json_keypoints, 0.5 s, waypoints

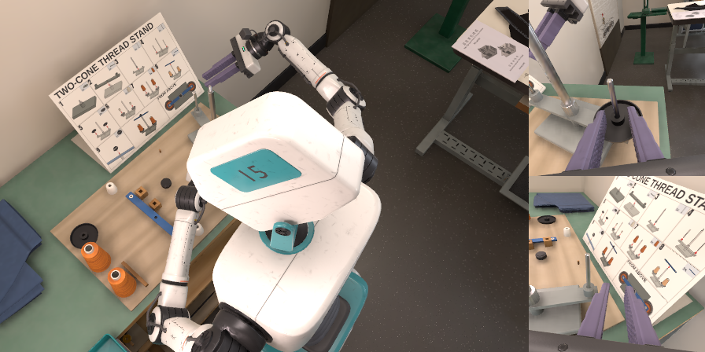R 593 -423 153, 56 63 -54, 75 -66 0, 24. L 382 -252 114, 11 -84 -53, -99 -13 0, 34. Base. Camera -78 318 1334, 25 -41 -88, -84 -54 1
{"right": {"points": [525.9, -498.7, 218.3, 576.1, -408.6, 153.2, 609.0, -437.4, 153.4]}, "left": {"points": [368.7, -151.6, 177.2, 355.5, -256.0, 113.5, 408.9, -249.0, 113.7]}, "base": [0.0, 0.0, 0.000]}

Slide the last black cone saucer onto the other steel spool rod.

{"right": {"points": [537.1, -373.9, 350.5, 569.6, -273.3, 285.4, 621.6, -310.0, 285.7]}, "left": {"points": [349.2, 24.4, 234.7, 357.9, -72.7, 159.7, 408.2, -53.3, 159.8]}, "base": [0.2, 0.1, 0.000]}
